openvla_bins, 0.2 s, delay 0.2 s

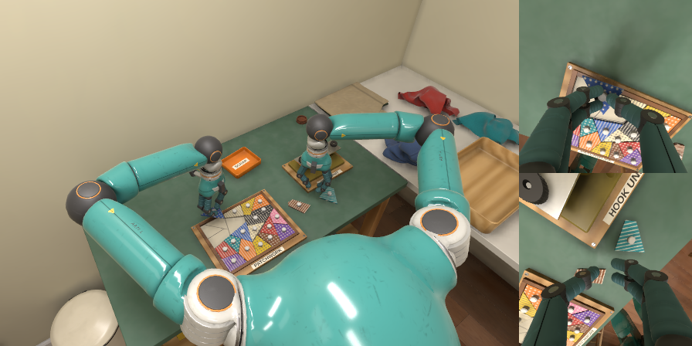R 174 40 1068, 5 69 72, 95 19 -26, 16, tips 0 -17 145, 12 16 147, -12 16 146. L -137 106 1018, -3 71 70, 59 -56 58, 4, tips 0 10 144, 12 -11 146, -12 -11 146. Base. Camera 882, -1 -68 -73

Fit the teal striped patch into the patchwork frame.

138 131 134 129 115 113 33 128 128 128 128 128 128 128 128 128 129 133 132 128 128 128 0 128 128 128 128 128 128 128 128 128 128 128 128
